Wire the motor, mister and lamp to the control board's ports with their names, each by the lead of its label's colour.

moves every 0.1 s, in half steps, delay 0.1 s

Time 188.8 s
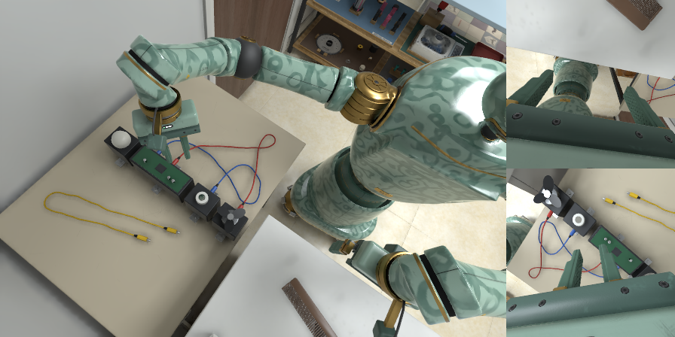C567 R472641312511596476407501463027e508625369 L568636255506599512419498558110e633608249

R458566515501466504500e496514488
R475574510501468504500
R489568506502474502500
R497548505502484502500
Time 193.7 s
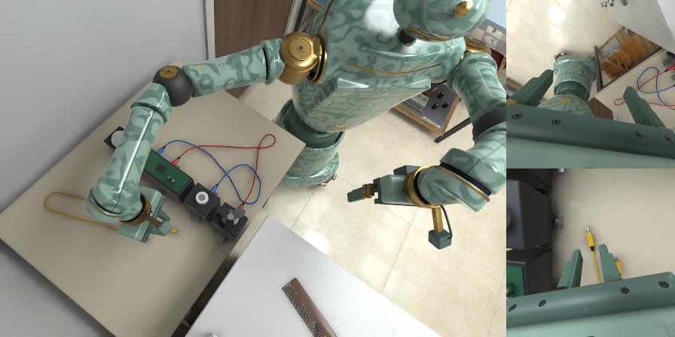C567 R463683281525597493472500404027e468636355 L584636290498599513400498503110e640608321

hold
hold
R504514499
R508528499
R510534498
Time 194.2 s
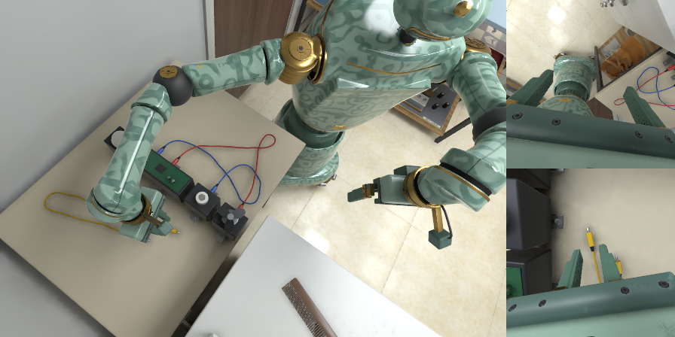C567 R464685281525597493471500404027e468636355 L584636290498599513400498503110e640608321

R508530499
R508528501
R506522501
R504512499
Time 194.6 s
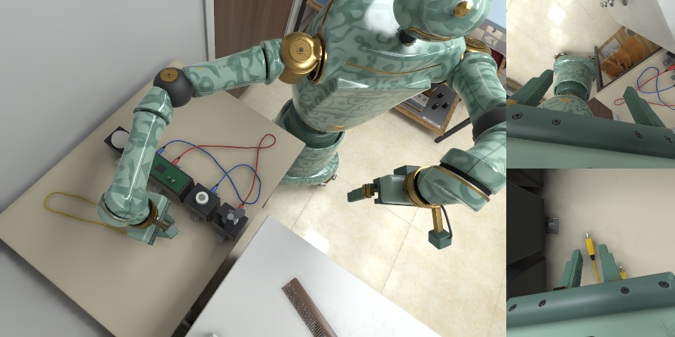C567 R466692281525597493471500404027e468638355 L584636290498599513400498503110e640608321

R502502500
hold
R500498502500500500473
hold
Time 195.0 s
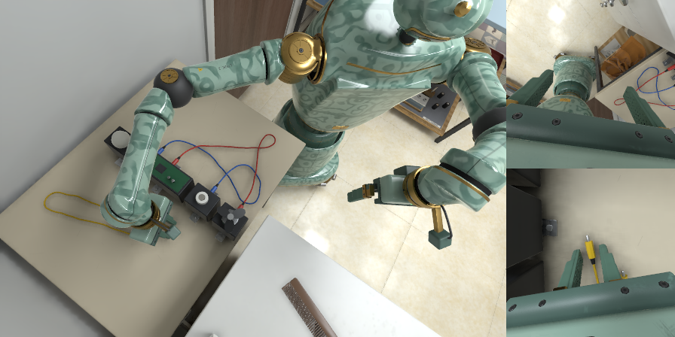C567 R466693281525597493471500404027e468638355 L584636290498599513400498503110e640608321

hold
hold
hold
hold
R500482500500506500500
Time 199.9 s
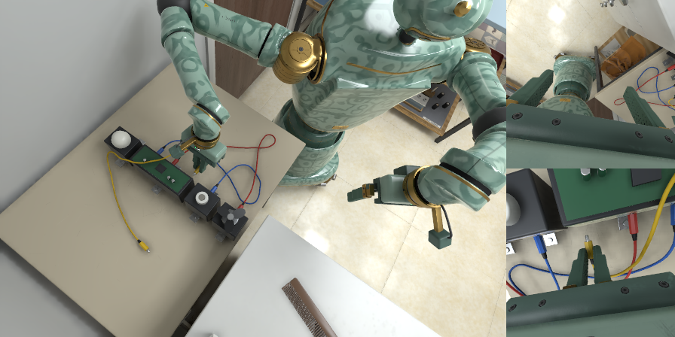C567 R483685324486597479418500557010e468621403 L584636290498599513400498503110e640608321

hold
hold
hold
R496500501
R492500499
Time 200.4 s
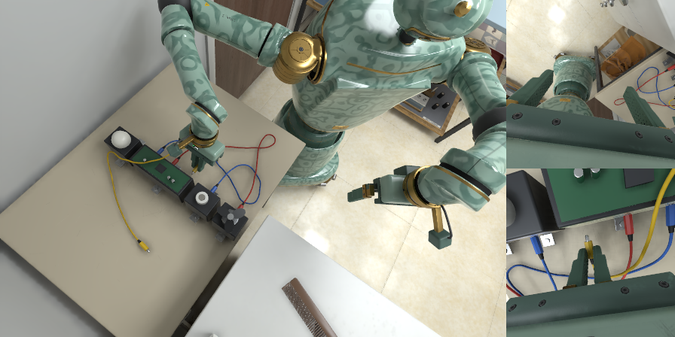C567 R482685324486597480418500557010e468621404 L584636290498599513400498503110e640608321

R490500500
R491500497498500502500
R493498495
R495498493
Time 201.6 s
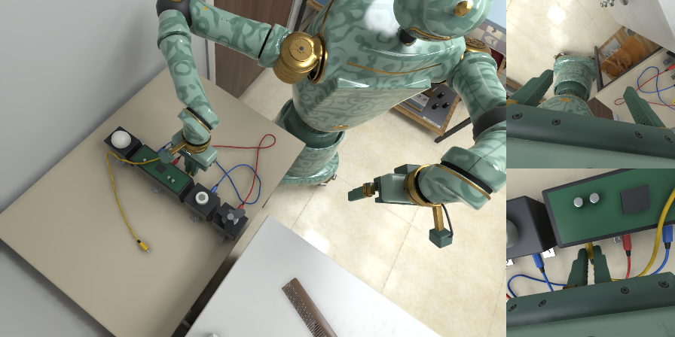C567 R478685320486597480418500557010e467623400 L584636290498599513400498503110e640608321

hold
hold
R493498491500500500500
R492498489
R495498493498500500500
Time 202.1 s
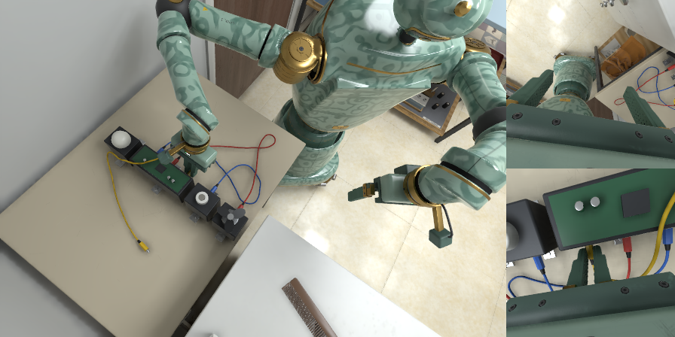C567 R477685320487598482418500557010e467623399 L584636290498599513400498503110e640608321

R497500496
R500500500
R503500504
hold
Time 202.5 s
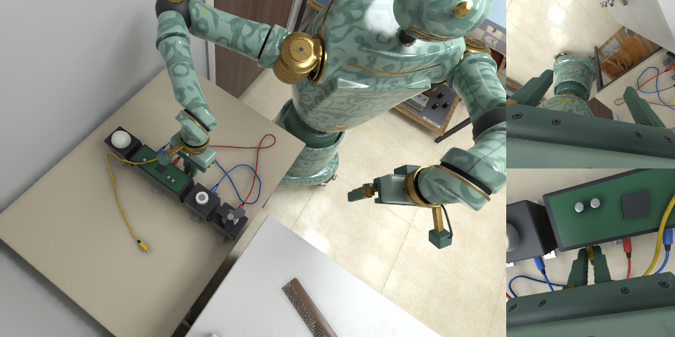C567 R477685320487597481418500557010e467622400 L584636290498599513400498503110e640608321

R503498504
hold
hold
R503498504502500500517
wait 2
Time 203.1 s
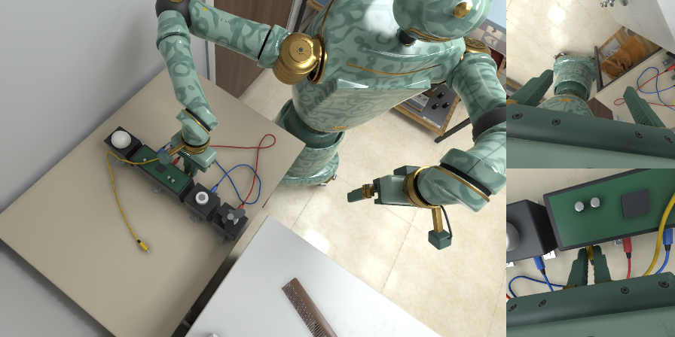C567 R478685320486597481418500557027e467622400 L584636290498599513400498503110e640608321

hold
R503490506
R508474511
R510452513500494500500
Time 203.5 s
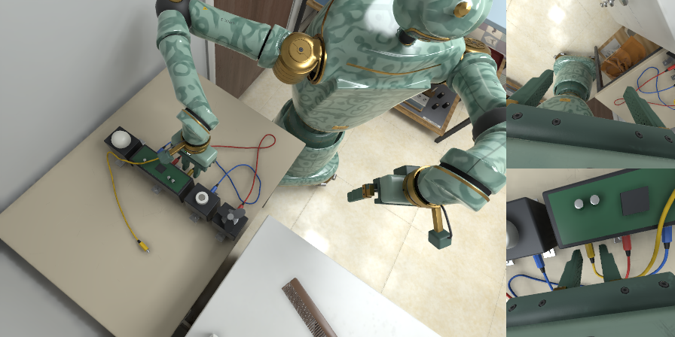C567 R478684321486597481418499557027e468621401 L584636290498599513400498503110e640608321

R507432509500486498500e504496516
R502428500502476498500e501500504
R494438487504466499500e496502488
R488452478504462499500e492506477
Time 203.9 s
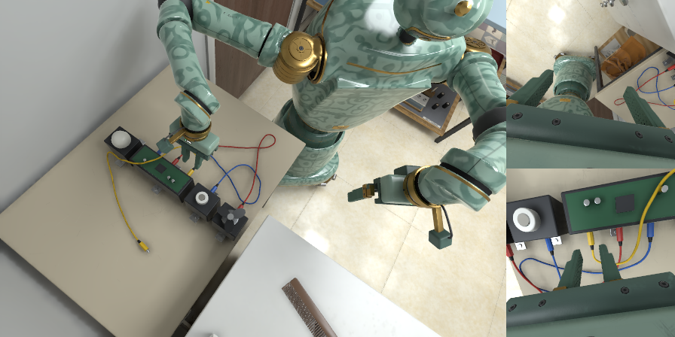C567 R479670322490597480411500545027e468621402 L584636290498599513400498503110e640608321

R485458472504462499500e491506469
R483466470504462499500e490508463
R481476467502462500500e490516461
R477484459502462500500
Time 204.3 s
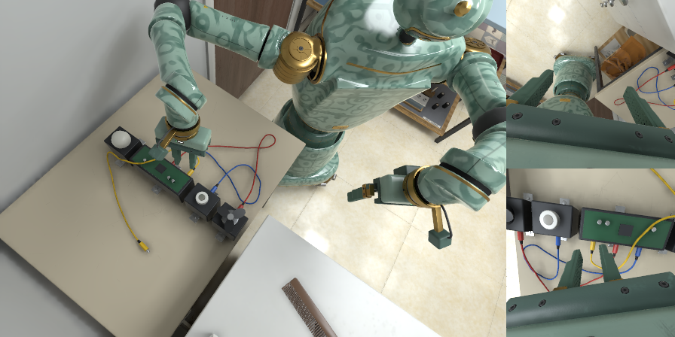C567 R475662315496598480401500517027e466623395 L584636290498599513400498503110e640608321

R473492458504462499500
R473498458504462501500
R473500456502462502500
R473500454502462502500
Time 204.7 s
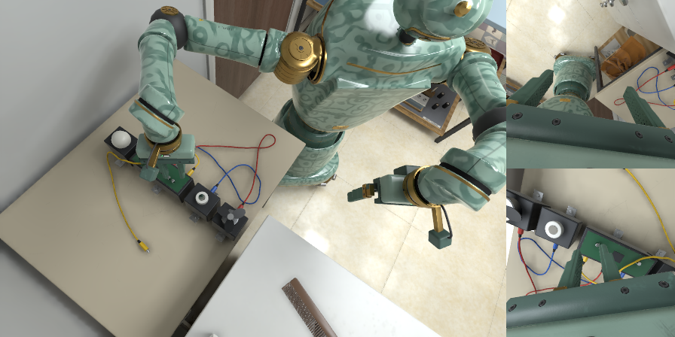C567 R470660306502598483401500488027e464626383 L584636290498599513400498503110e640608321

R471500454502462502500
R471500454502462502500
R471500456502464502500
R473502458502462502500
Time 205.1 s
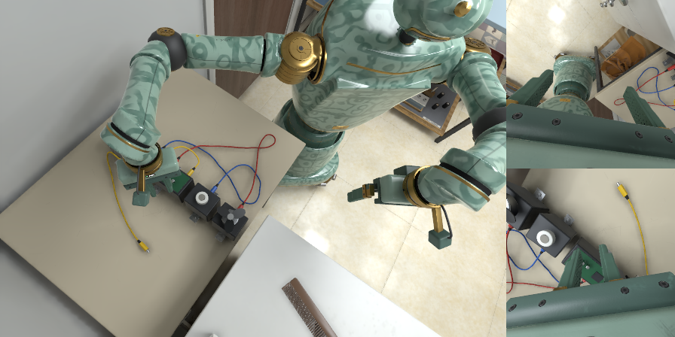C567 R463660296507599486409501459027e465630370 L584636290498599513400498503110e640608321

R473506460503462504500
R474514462501462504500
R479522467501464504500
R482526473501466504500
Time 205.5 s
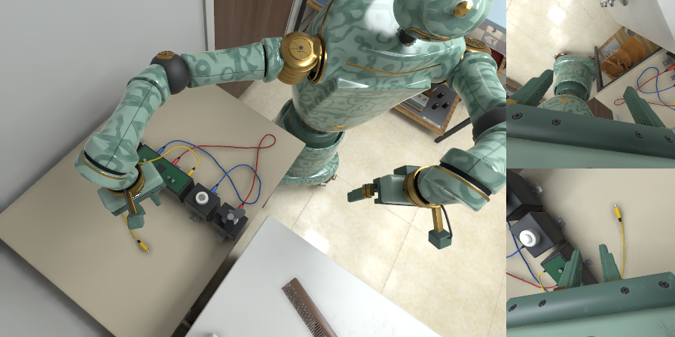C567 R457662287510599490424501435027e467633357 L584636290498599513400498503110e640608321

R485528480501470504500
R488528486500476502500
R490526489500480502500
R490528487500476502500
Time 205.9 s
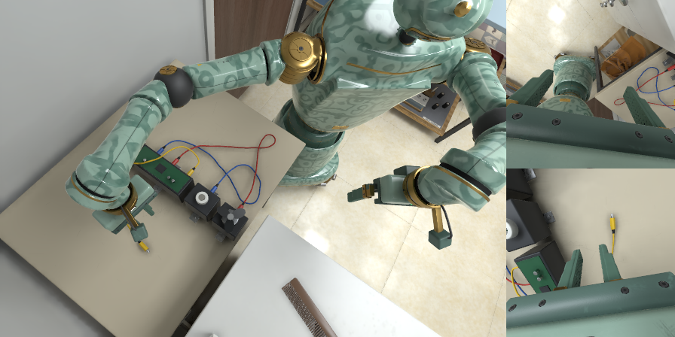C567 R454669282510599493440500420027e469635352 L584636290498599513400498503110e640608321

R485536482503468504500
R482544476503464504500
R478544475501462504500
R479536479501466504500
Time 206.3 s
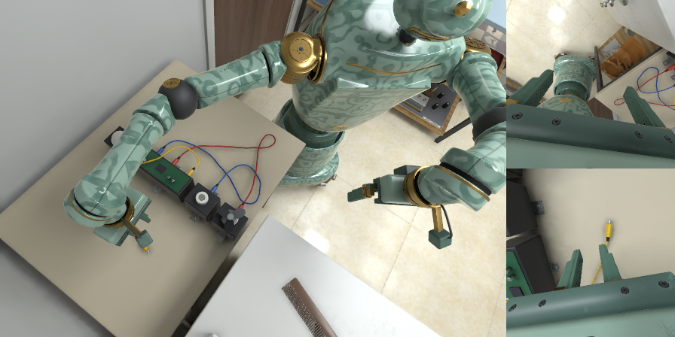C567 R451677278510599496461500408027e474639344 L584636290498599513400498503110e640608321

R483526484500474502500
R490514489500484502500
hold
hold
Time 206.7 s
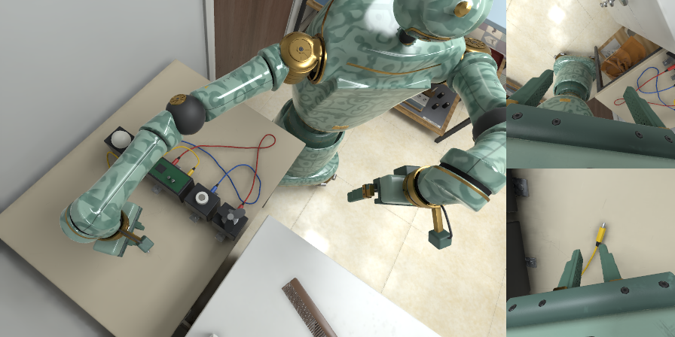C567 R448682274509600499477501403027e477640338 L584636290498599513400498503110e640608321

R498498502
hold
hold
R502502498496510499500
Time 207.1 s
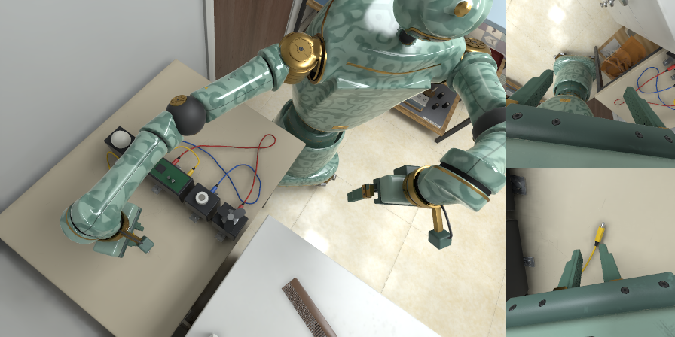C567 R448682274509600498477500403027e477640338 L584636290498599513400498503110e640608321

R503506495494520499500
R503508495491528497500
R503508493491532497500e486498525
R501508494491532497500
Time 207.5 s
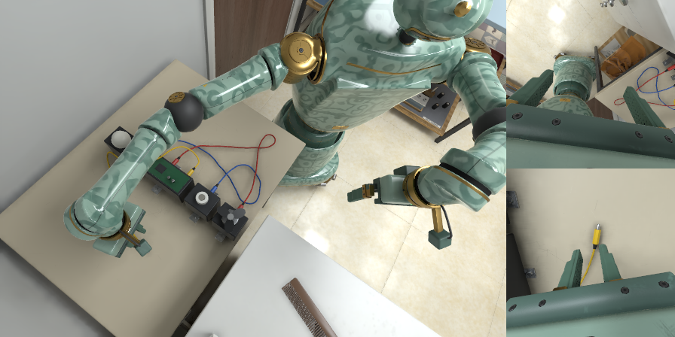C567 R448684273509599491458496409027e474640342 L584636290498599513400498503110e640608321

R501508494492532499500
R501508492490532500500
R501510492490532500500
R503518493494524499500
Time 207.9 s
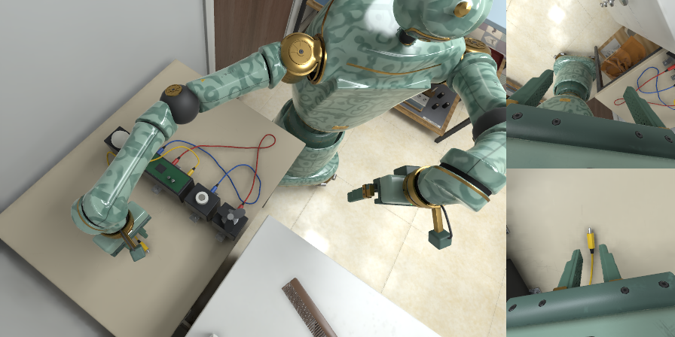C567 R448687271507598483438491422027e472641347 L584636290498599513400498503110e640608321

R501524494496514501500
R501524494498506500500
R502520498
R502512500
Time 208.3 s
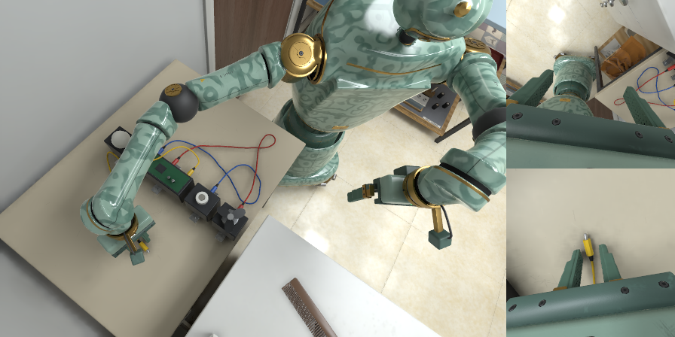C567 R449692270506598481432490427027e472642348 L584636290498599513400498503110e640608321

hold
hold
R500498502500500500473
hold
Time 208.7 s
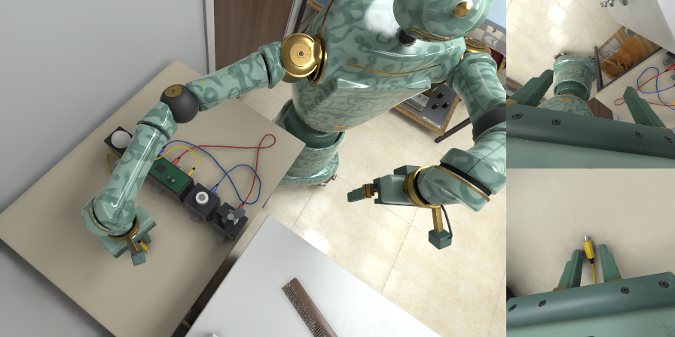C567 R449693270506598481432490427011e472643348 L584636290498599513400498503110e640608321

hold
hold
hold
hold
R502482502500504500500
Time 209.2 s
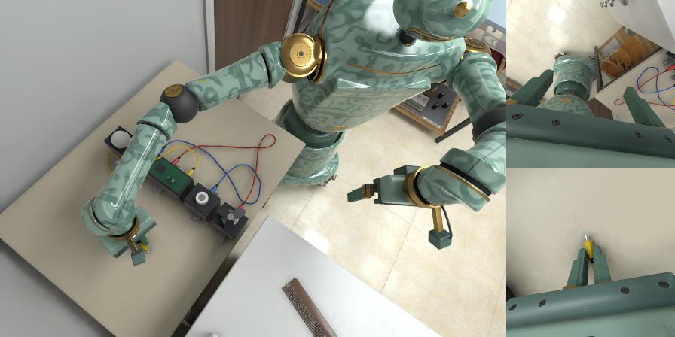C567 R449693270506598481432490427010e472643348 L584636290498599513400498503110e640608321

R505460503500508500500
R505434505500512500500
R505418507500516498500
R505418505500518498500
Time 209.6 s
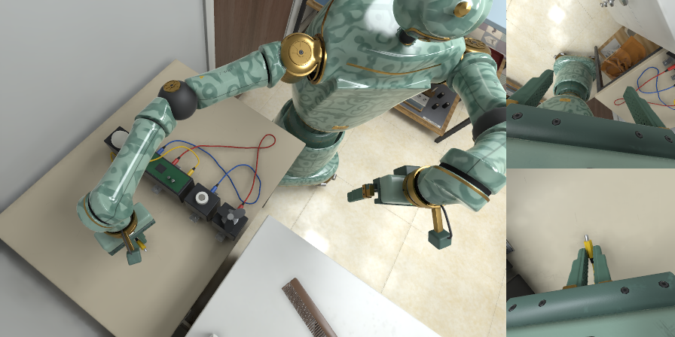C567 R450680271504598480426490433010e471639349 L584636290498599513400498503110e640608321

R503428504502518498500
R502450502502514500500
R500464502500512500500
R500462510500514500500
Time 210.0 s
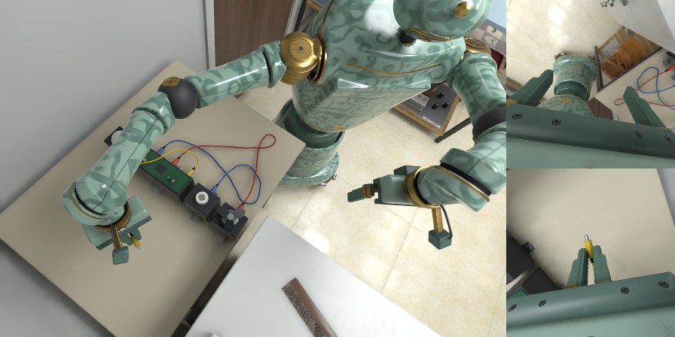C567 R450668271503598480419491442010e472636347 L584636290498599513400498503110e640608321

R499454522500520498500
R496458551502526498500
R494470578502532498500
R493484596502534498500
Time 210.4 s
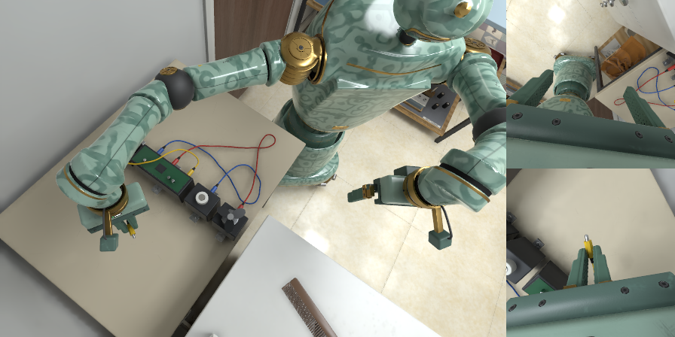C567 R449660281500598481409492459010e468633357 L584636290498599513400498503110e640608321

R492494606502532498500
R493498610501532496500
R493498610501532496500e496468614
R493498610501532496500e505472613
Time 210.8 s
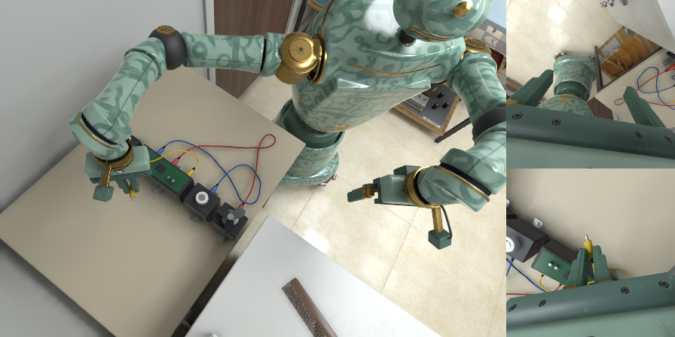C567 R448659304497598482402493482010e464626382 L584636290498599513400498503110e640608321

R493500610499532496500e515472611
R493500608501532496500e522478604
R493498610501532496500e527484597
R493498610502532498500
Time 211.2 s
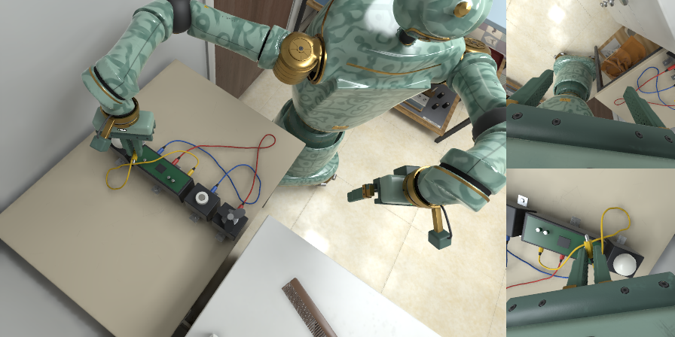C567 R446660328495598482400496507010e469622405 L584636290498599513400498503110e640608321

R493500608500532498500
R493510600500534498500e543494582
R494526588499536496500e539506569
R495558557501534496500e525518545
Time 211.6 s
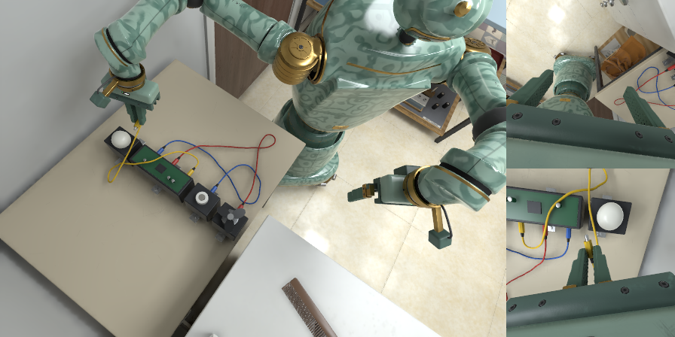C567 R445662349492598483405498532010e477621423 L584636290498599513400498503110e640608321

R496584529502534498500e512528524
R495590507500530498500e501532508
R496580499498524498500e496530501
R498556498498518500500e496520499
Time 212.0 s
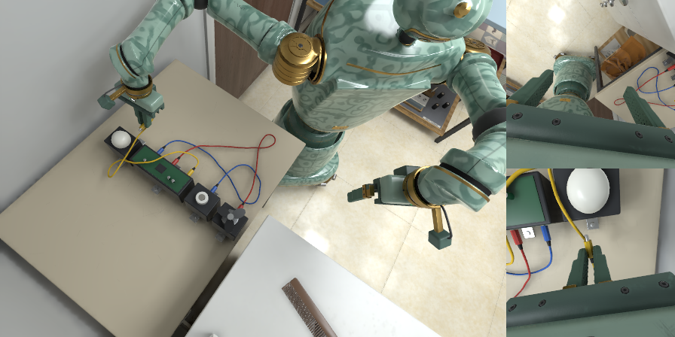C567 R444681352491598485415500552010e478627426 L584636290498599513400498503110e640608321

R498532500500512500500
R500514500
R500504500
hold
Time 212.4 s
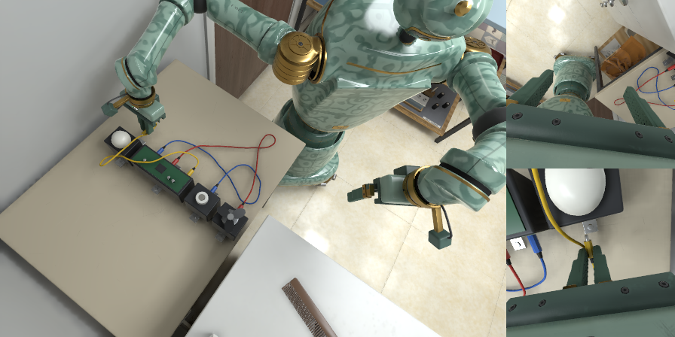C567 R443686352490599486418500557010e478628425 L584636290498599513400498503110e640608321

hold
hold
hold
hold
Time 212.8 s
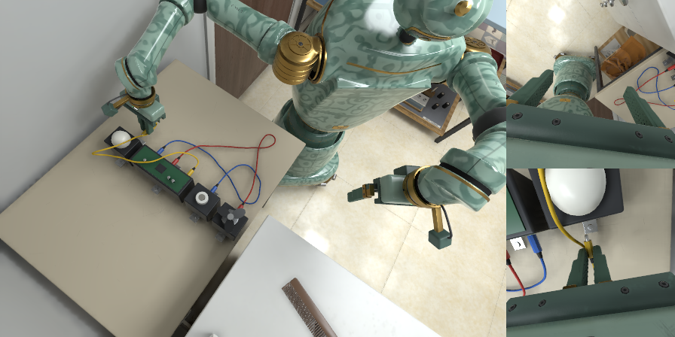C567 R443686352490599486418500557010e478628425 L584636290498599513400498503110e640608321

R494498499
R488496498
R487496496
R489496496
R491498495502500500500
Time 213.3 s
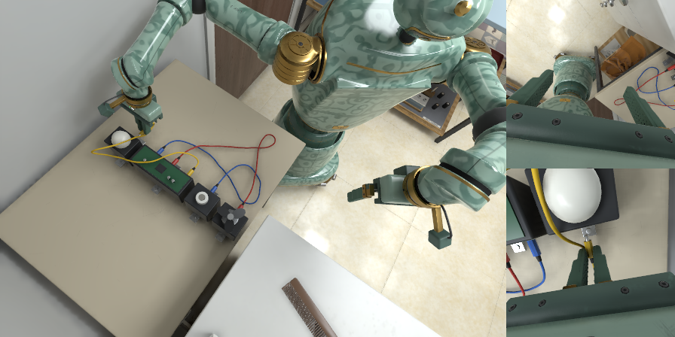C567 R441685351490599486418500557010e477628424 L584636290498599513400498503110e640608321

R493500493
R492500489
R492498489
R492498489
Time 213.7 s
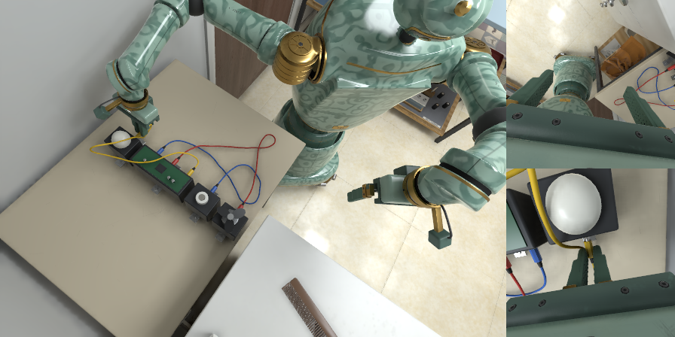C567 R439685349491599487418500557010e475627421 L584636290498599513400498503110e640608321

R492498489
R490498487
R490500485
R492500489
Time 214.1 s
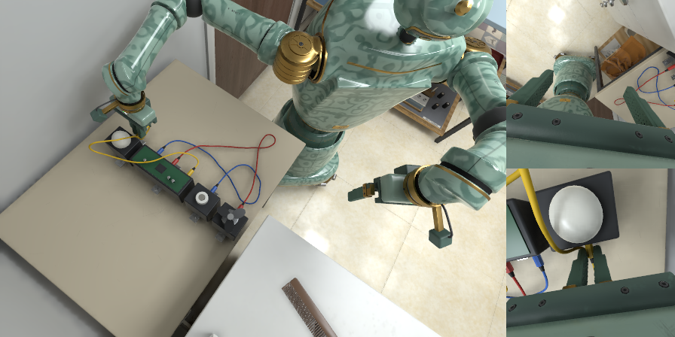C567 R438685347492599488418500557010e474627419 L584636290498599513400498503110e640608321

hold
R493498491496500503500
Re500512500
hold
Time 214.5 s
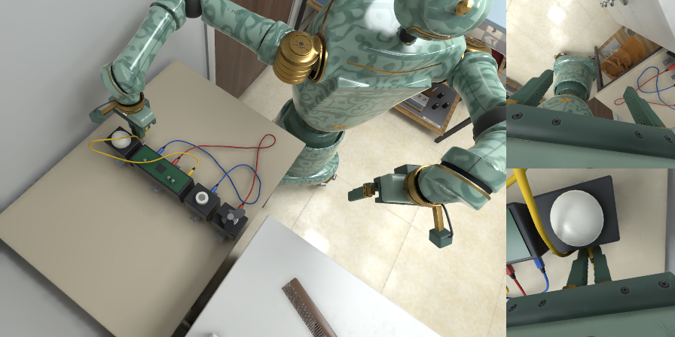C567 R438685347492599488418500557010e474628418 L584636290498599513400498503110e640608321

hold
R492500489
hold
R493500491
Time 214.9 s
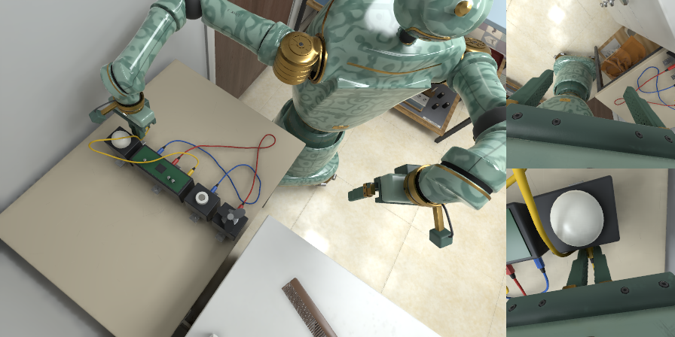C567 R438685347492599488418500557010e474628418 L584636290498599513400498503110e640608321

R497498496
R500498500
R502498502
R502498502
